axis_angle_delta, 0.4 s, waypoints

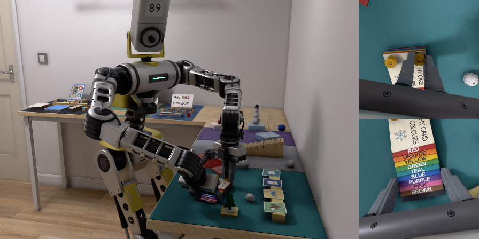R 491 -188 16, -12 65 -75, 98 18 0, 70. L 493 -62 38, 0 0 -100, 99 -16 0, 16. Base. Camera 1053 -1013 512, -62 75 -24, 77 63 0

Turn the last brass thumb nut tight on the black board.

right position: 0.0 0.1 0.0; rotation: 0.24 0.60 0.76 0.1; gripper: 6.2
left position: 0.0 0.0 0.0; rotation: 0.00 0.00 -1.00 56.2; gripper: 0.8
base: 0.0 0.0 0.0
